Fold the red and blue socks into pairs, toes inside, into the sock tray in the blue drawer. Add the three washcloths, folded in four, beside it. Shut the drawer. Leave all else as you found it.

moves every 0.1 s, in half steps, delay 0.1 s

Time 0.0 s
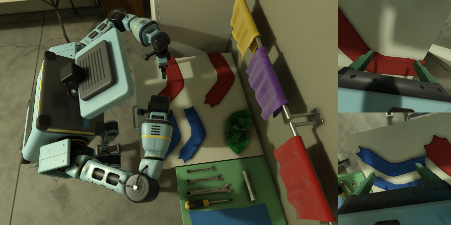C563 R489744357500600500482500598110e476703282 L486759451500600499481501598110e428717500

hold
E498489
E493464
E487433
E483411
E482408
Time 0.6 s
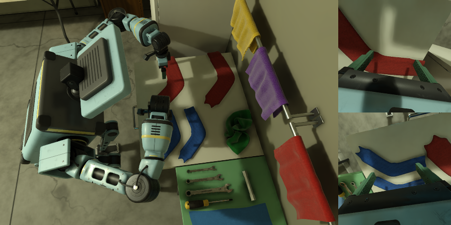C563 R489744357500600500482500598110e476703282 L486759451500600499481501598110e428717500

E486428
hold
hold
hold
hold
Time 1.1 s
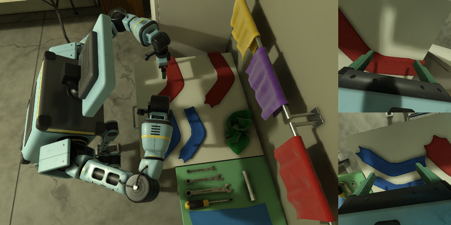C563 R489744357500600500482500598110e476703282 L486759451500600499481501598110e428717500

hold
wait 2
E498492
E491468
E483436
E476409
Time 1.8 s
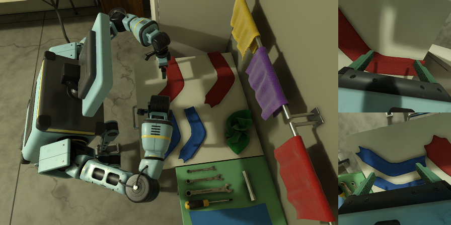C563 R489744357500600500482500598110e476703282 L486759451500600499481501598110e428717500

E473400
E477413
E485443
hold
hold
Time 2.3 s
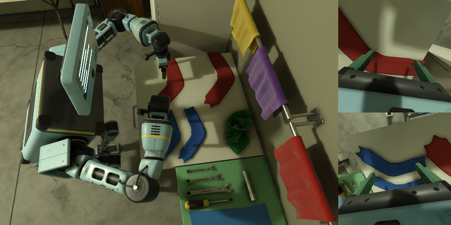C563 R489744357500600500482500598110e476703282 L486759451500600499481501598110e428717500

hold
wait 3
E498500
E482503
E453507
E419512
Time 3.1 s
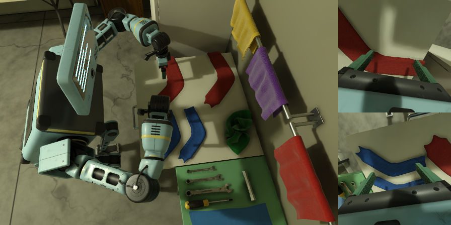C563 R489744357500600500482500598110e476703282 L486759451500600499481501598110e428717500

E390516
E374519
E375519
E393516
E425511
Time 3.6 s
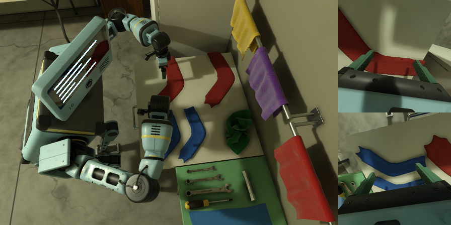C563 R489744357500600500482500598110e476703282 L486759451500600499481501598110e428717500

hold
hold
hold
hold
hold
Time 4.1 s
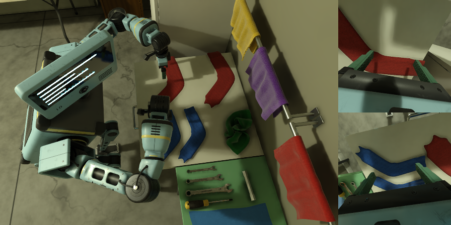C563 R489744357500600500482500598110e476703282 L486759451500600499481501598110e428717500

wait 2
E505501
E520502
E543505
E571508
E599511
E624513
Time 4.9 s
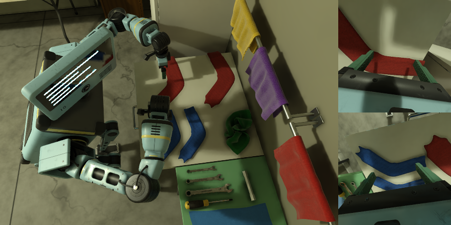C563 R489744357500600500482500598110e476703282 L486759451500600499481501598110e428717500

E644515
E660517
E670518
E674519
E673519
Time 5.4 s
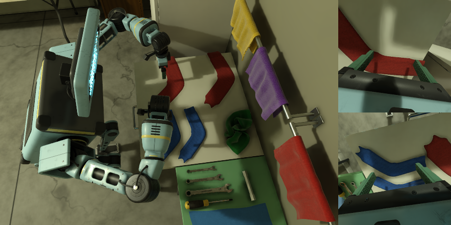C563 R489744357500600500482500598110e476703282 L486759451500600499481501598110e428717500

E666518
E653516
E635514
E611512
E585509
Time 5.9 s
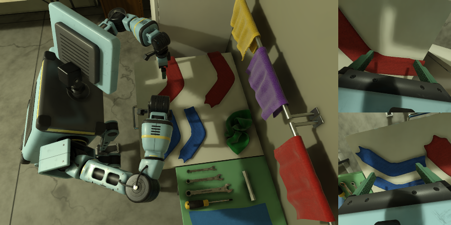C563 R489744357500600500482500598110e476703282 L486759451500600499481501598110e428717500

E555506
hold
hold
hold
hold
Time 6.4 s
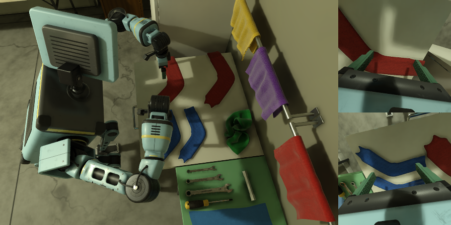C563 R489744357500600500482500598110e476703282 L486759451500600499481501598110e428717500

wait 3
E494499
E476496
E447492
E415487
E385483
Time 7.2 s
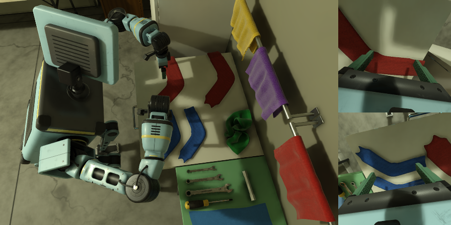C563 R489744357500600500482500598110e476703282 L486759451500600499481501598110e428717500

E362479
E347477
E340476
E343476
E355478
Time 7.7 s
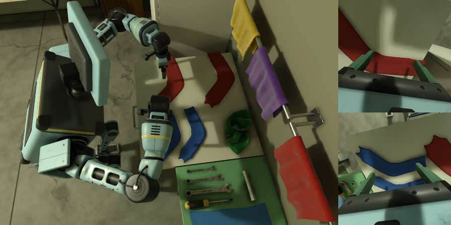C563 R489744357500600500482500598110e476703282 L486759451500600499481501598110e428717500

E376481
E404485
E438490
hold
hold
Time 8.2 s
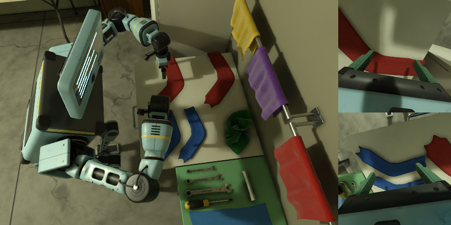C563 R489744357500600500482500598110e476703282 L486759451500600499481501598110e428717500

hold
hold
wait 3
E491503
E468509
E436519
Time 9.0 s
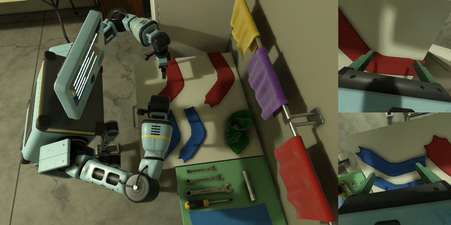C563 R489744357500600500482500598110e476703282 L486759451500600499481501598110e428717500

E402529
E376537
E361542
E359542
E371539
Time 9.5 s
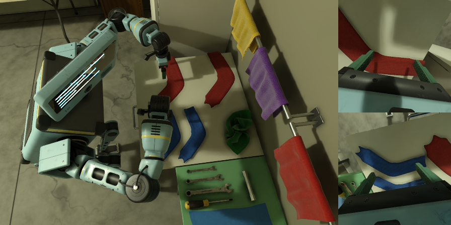C563 R489744357500600500482500598110e476703282 L486759451500600499481501598110e428717500

E395531
E430521
hold
hold
hold
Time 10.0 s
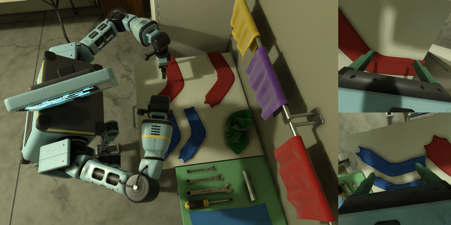C563 R489744357500600500482500598110e476703282 L486759451500600499481501598110e428717500

hold
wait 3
E505500
E519498
E539496
E563494
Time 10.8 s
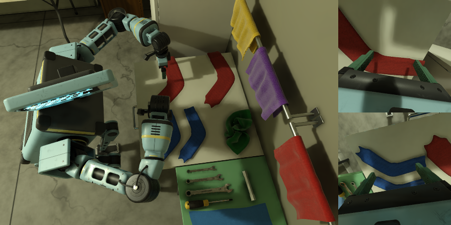C563 R489744357500600500482500598110e476703282 L486759451500600499481501598110e428717500

E587492
E609490
E629488
E647486
E663485
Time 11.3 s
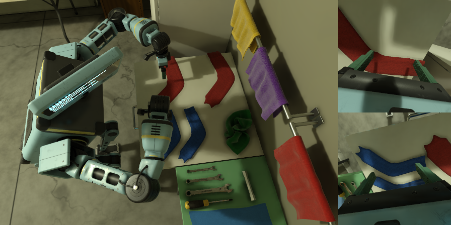C563 R489744357500600500482500598110e476703282 L486759451500600499481501598110e428717500

E674484
E681483
E685482
E684482
E680483
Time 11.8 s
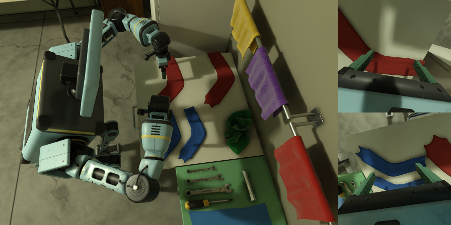C563 R489744357500600500482500598110e476703282 L486759451500600499481501598110e428717500

E673484
E661485
E646486
E628488
E607490
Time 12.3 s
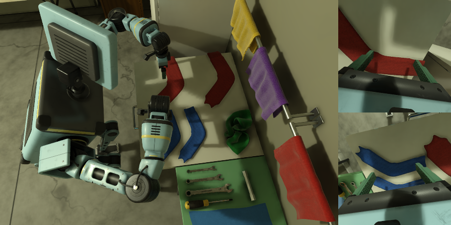C563 R489744357500600500482500598110e476703282 L486759451500600499481501598110e428717500

E584492
E559494
E534497
hold
hold
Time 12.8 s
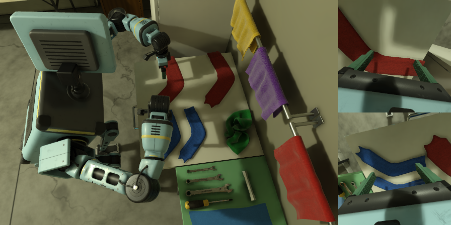C563 R489744357500600500482500598110e476703282 L486759451500600499481501598110e428717500

hold
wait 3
E499500
E488500
E466501
E437502
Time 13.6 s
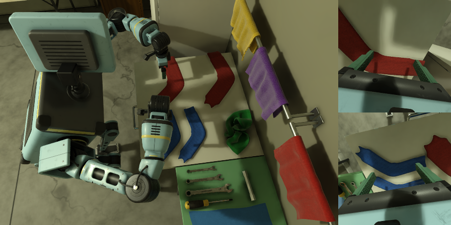C563 R489744357500600500482500598110e476703282 L486759451500600499481501598110e428717500

E408503
E381503
E359504
E342504
E333505
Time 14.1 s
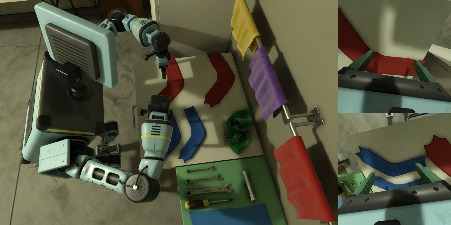C563 R489744357500600500482500598110e476703282 L486759451500600499481501598110e428717500

E330505
E335505
E346504
E365503
E389503
